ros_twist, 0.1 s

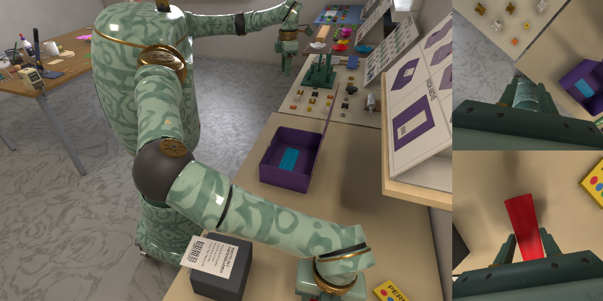R 376 -649 780, 1 -1 -100, 93 -37 1, 49. L 516 114 953, 0 -1 -100, -2 -100 1, 39. Base. Camera 201 -839 1360, 5 78 -63, 99 -11 -7

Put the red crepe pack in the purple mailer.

right_twist: {linear: {x: -0.025, y: 0.245, z: 0.088}, angular: {x: -0.03, y: 0.04, z: -0.18}}
right_gripper: {position: 0.045}
left_twist: {linear: {x: 0.000, y: 0.000, z: 0.000}, angular: {x: 0.00, y: 0.00, z: 0.00}}
left_gripper: {position: 0.039}
cmd_vel: {linear: {x: 0.000, y: 0.000}, angular: {z: 0.00}}
